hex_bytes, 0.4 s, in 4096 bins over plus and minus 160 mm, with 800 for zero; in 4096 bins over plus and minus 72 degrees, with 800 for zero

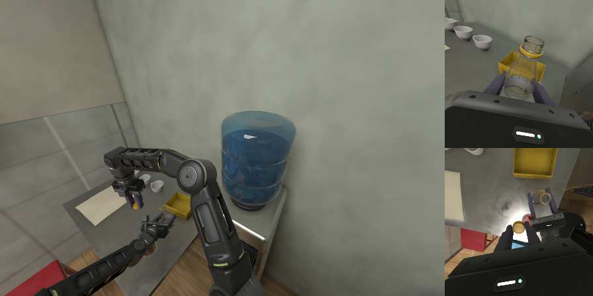R -392 564 459, -4 100 2, 99 4 -13, 31. L -295 722 511, 10 45 89, 99 0 -11, 63. Camera 833, 0 50 87, 100 0 0

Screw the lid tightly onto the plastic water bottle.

9BEB7481E7DB7DE50ACA78008018008008008007F3
